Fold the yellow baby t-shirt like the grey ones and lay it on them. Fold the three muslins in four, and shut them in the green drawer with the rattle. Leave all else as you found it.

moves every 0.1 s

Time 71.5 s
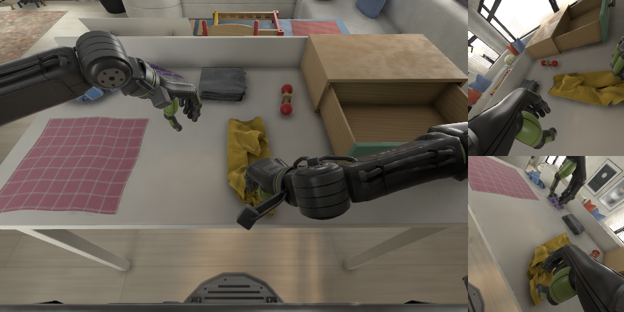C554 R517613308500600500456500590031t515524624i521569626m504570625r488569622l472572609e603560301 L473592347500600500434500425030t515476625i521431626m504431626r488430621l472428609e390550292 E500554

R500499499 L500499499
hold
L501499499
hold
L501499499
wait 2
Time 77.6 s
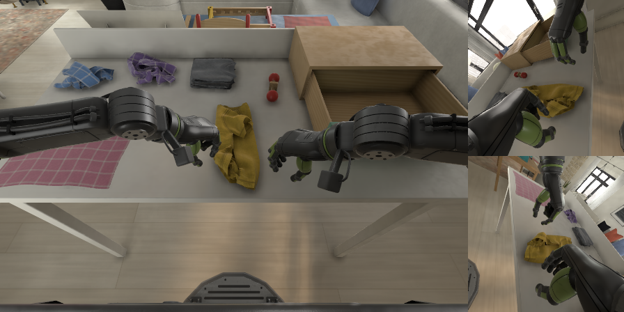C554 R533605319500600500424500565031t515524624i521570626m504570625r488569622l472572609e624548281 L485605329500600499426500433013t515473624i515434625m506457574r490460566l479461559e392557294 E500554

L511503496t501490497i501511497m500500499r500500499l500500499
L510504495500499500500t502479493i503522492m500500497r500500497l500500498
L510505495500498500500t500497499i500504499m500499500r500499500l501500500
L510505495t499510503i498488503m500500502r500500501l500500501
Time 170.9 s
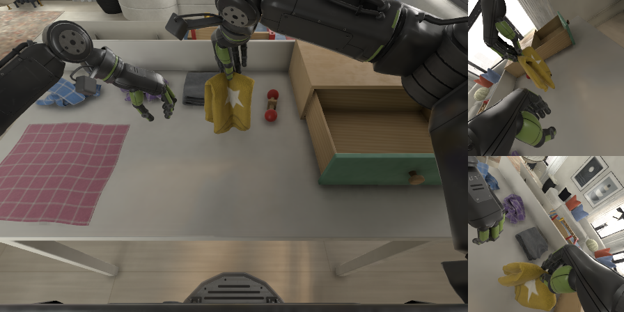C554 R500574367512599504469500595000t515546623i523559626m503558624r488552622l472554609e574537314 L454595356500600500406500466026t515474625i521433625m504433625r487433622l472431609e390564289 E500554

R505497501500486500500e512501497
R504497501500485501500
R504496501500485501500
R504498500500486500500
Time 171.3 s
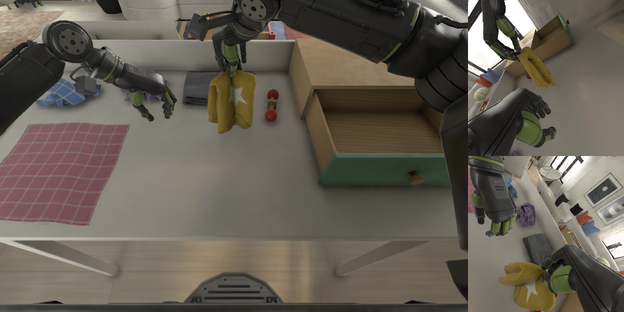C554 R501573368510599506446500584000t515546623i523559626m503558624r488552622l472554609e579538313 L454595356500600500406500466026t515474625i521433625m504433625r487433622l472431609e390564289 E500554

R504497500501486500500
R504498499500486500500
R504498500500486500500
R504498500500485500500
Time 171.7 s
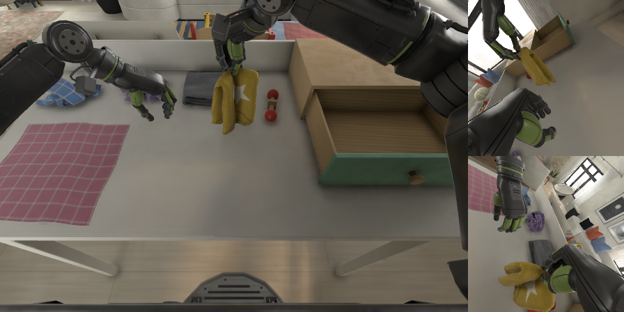C554 R503573368509599508431500573000t515546623i523559626m503557624r488552622l472554609e582540313 L454595356500600500406500466026t515474625i521433625m504433625r487433622l472431609e390564289 E500554

R504498499500485500500
R504498499500486500500
R504499499500486500500
R503499499500486501500
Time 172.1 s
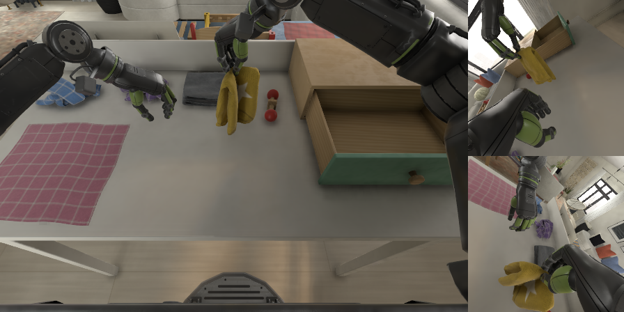C554 R504573368507599510416501554000t515546623i523559626m503557624r488552622l472554609e583543312 L454595356500600500406500466026t515474625i521433625m504433625r487433622l472431609e390564289 E500554

R503499499500488501500
R503499499500492500500
R502498499500496500500
hold
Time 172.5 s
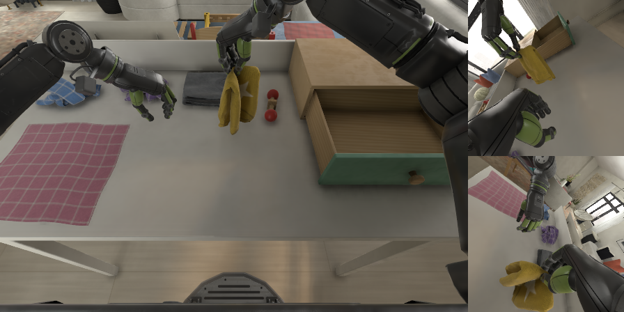C554 R504573369505599511409500542000t515546623i523559626m503557624r488552622l472554609e583544312 L454595355500600500406500466026t515474625i521433625m504433625r487433622l472431609e390564289 E500554

hold
hold
hold
hold
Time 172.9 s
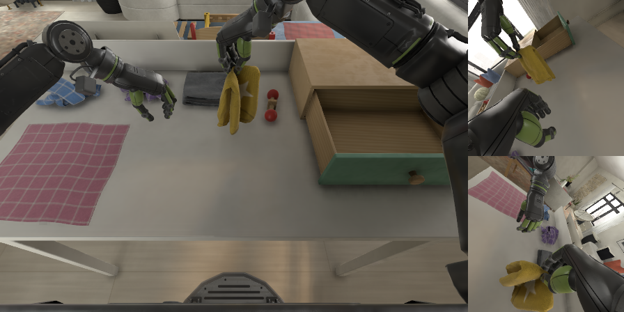C554 R504573369505599511409500542000t515546623i523559626m503557624r488552622l472554609e583544312 L454595355500600500406500466026t515474625i521433625m504433625r487433622l472431609e390564289 E500554

hold
R502499498
R504499498 B501501501
R507499498 B501502503
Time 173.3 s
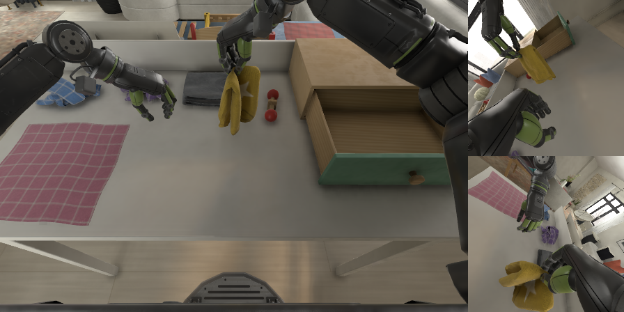C554 R505573368505599511409500542000t515546623i523559626m503557624r488551622l472554609e583544312 L454595356500600500406500466026t515474625i521433625m504433625r487433622l472431609e390564289 E500554

R509499497500501499500 B502503505
R512499496500502499500e510496496 B503505507
R515499495500502500500 B503506509
R517499495500502500500 B504507511
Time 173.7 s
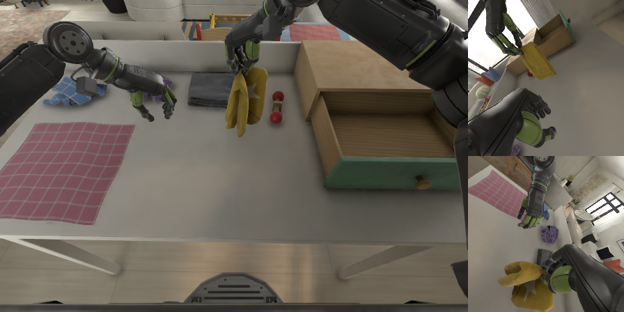C554 R510573367506599511410500544000t515546623i523559626m503557624r488552622l472554609e588544310 L454596356500600500406500466026t515474625i521433625m504433625r487433622l472431609e390564289 E500554

R520499493500502500500 B505508512
R523498493500503500500 B505509513
R525499492500503500500 B505509515
R526499490500503500500 B506510516
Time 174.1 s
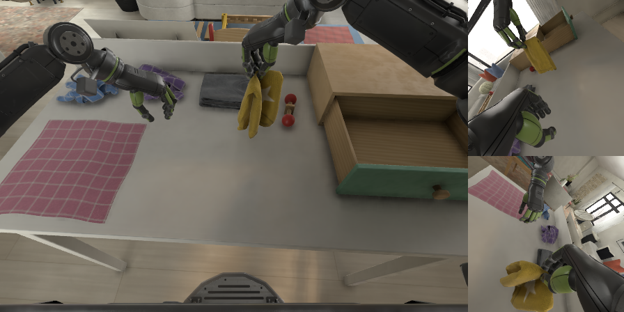C554 R518573365506599510412500547000t515546623i523559626m503557624r488552622l472554609e595545307 L454596356500600500406500466026t515474625i521433625m504433625r487433622l472431609e389565288 E500554

R528499489500503500500 B507511517
R530499489500504500500 B507512518
R531499489500504500500 B507513520
R533499487499504500500 B507513521
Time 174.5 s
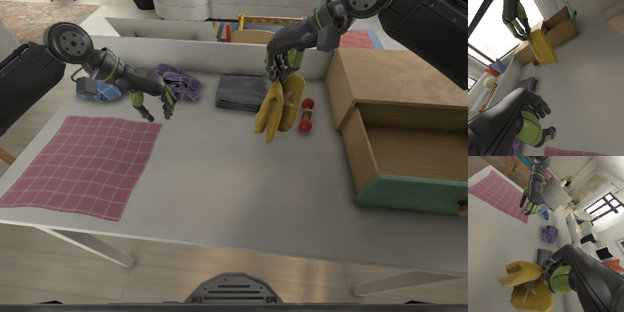C554 R530573361506599511415500552000t515546623i523559626m503557624r488551622l472554609e605546301 L454596356500600500406500466026t515474625i521433625m504433625r487433622l472431609e388565288 E500554

R533498486499504500500e524499479 Le501500502 B508514521
R534498485500505500500 B508514521
R535499485500505499500 B508514522
R534499483500504499500 B508514523
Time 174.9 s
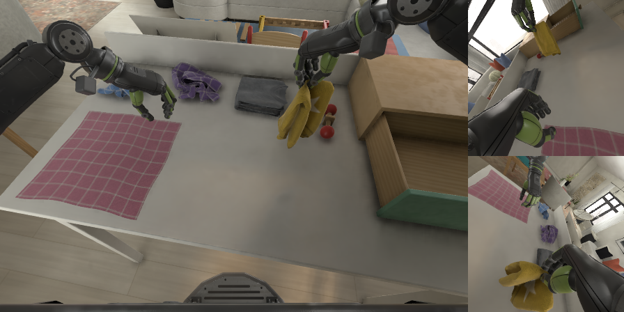C554 R547573354507599510419500559000t515546623i523559626m503557624r488551622l472554609e617546289 L454595356500600500406500466026t515474625i521433625m504433625r487433622l472431609e390564289 E500554

R534499482500504500500 B508515523
R534499482500504500500 B508515522
R533499482500505500500 B508515522
R532499482499505500500 B508514522
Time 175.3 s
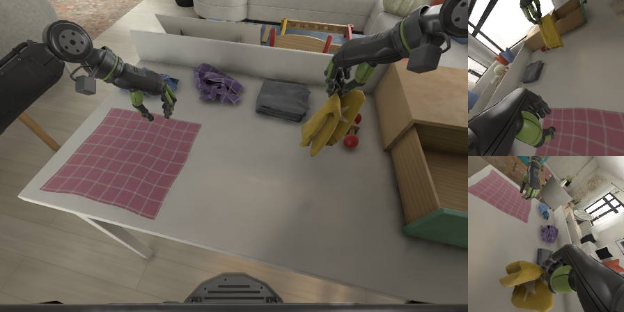C554 R560573348508599510422500563000t515546623i523559626m503557624r488551622l472554609e625547278 L454595356500600500406500466026t515474625i521433625m504433625r487433622l472431609e388564289 E500554

R532499482499504500500 B508514522
R531499481500504499500 B508514521
R530498481500504499500 B508514520
R527498482500504500500 B507513520
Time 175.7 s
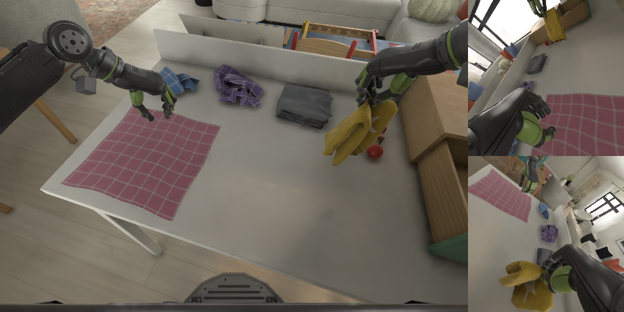C554 R575573339509599509427500569000t515546623i523559626m503557624r488551622l472554609e632547263 L454595356500600500406500466026t515474625i521433625m504433625r487433622l472431609e389564289 E500554

R525499482500504500500 B507512519
R524499483500503500500 B507511518
R523499484499503500500 B506510516
R521499485499503500500 B505509515
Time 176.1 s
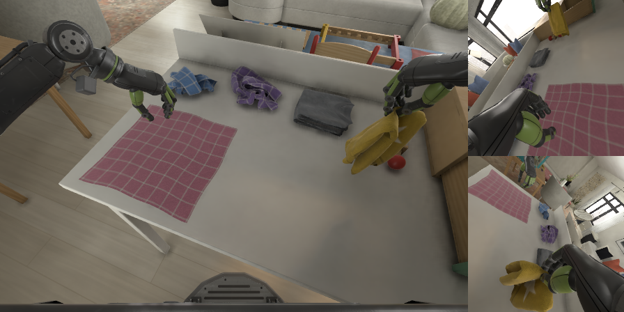C554 R586573332509599508431500573000t515546623i523559626m503557624r488551622l472554609e635547251 L454595356500600500406500466026t515474625i521433625m504433625r487433622l472431609e390564289 E500554

R518499485500503500500 B505509513
R516499487 B505508512
R513499489500502499500 B504507510
R511499491 B503506509
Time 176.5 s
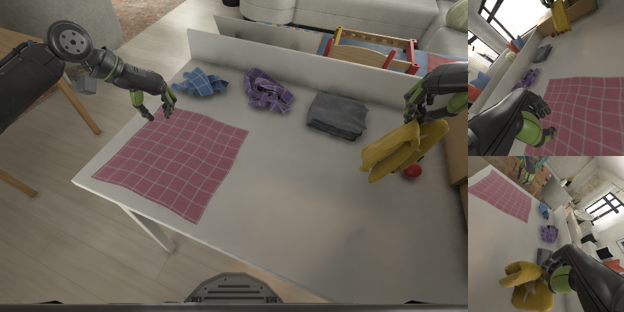C554 R592573327509599508434500575000t515546623i523559626m503557624r488551622l472554609e636546243 L454595356500600500406500466026t515474625i521433625m504433625r487433622l472431609e389564289 E500554

R509499492500501500500 B503505507
R507499493500501500500 B502503505
R504499495500501500500 B501502503
R502499497
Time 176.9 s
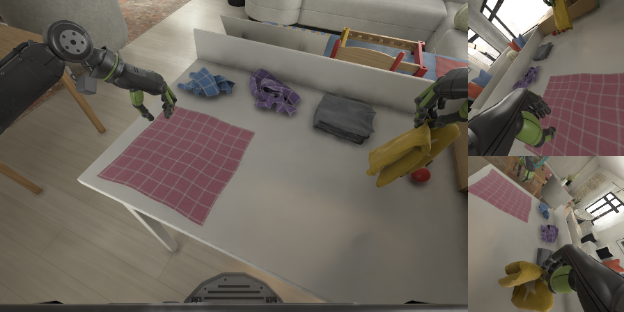C554 R596573324510599508435500576000t515546623i523559626m503557624r488551622l472554609e636545238 L454595356500600500406500466026t515474625i521433625m504433625r487433622l472431609e390564290 E500554

hold
hold
hold
hold
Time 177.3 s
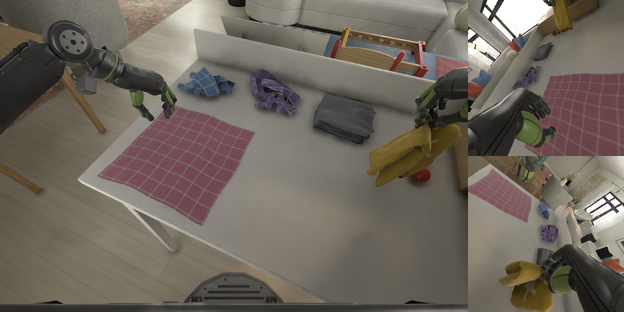C554 R596573324509599508435500576000t515546623i523559626m503557624r488551622l472554609e636545238 L454595356500600500406500466026t515474625i521433625m504433625r487433622l472431609e390564290 E500554

hold
hold
hold
hold
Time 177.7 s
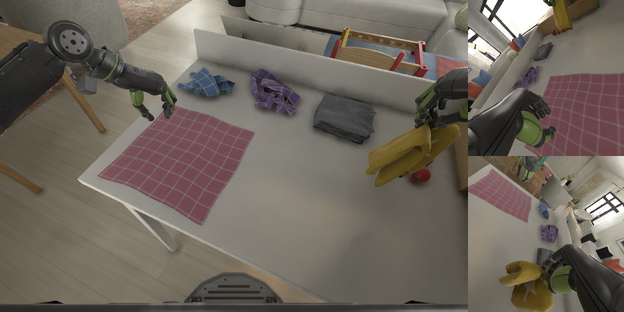C554 R596573324509599508435500576000t515546623i523559626m503557624r488551622l472554609e636545238 L454595356500600500406500466026t515474625i521433625m504433625r487433622l472431609e390564290 E500554

hold
hold
hold
hold
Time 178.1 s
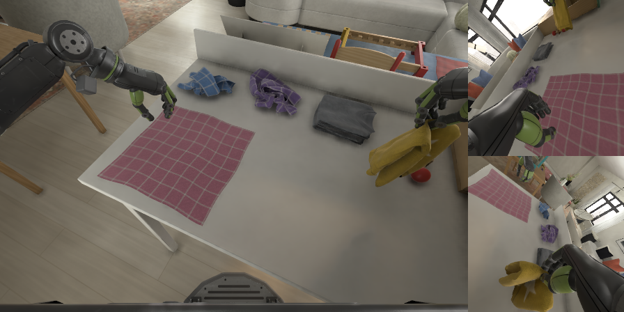C554 R596573324509599508435500576000t515546623i523559626m503557624r488551622l472554609e636545238 L454595356500600500406500466026t515474625i521433625m504433625r487433622l472431609e390564290 E500554

hold
hold
hold
hold
R500499497 B500500501
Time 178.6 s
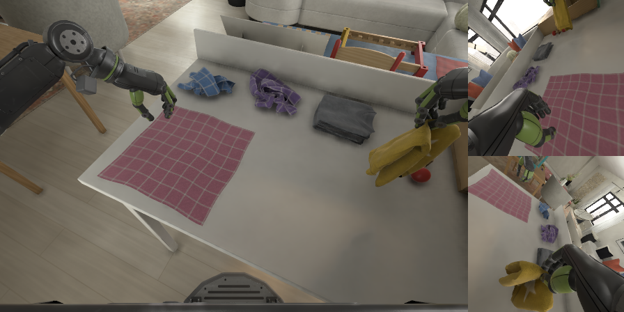C554 R596573324509599508435500576000t515546623i523559626m503557624r488551622l472554609e636545238 L454595356500600500406500466026t515474625i521433625m504433625r487433622l472431609e390564290 E500554

R502499495500501500500 B501500503
R504498493 B501500506
R506498492500502500500 B502501509
R508499489500503500500 B502501512
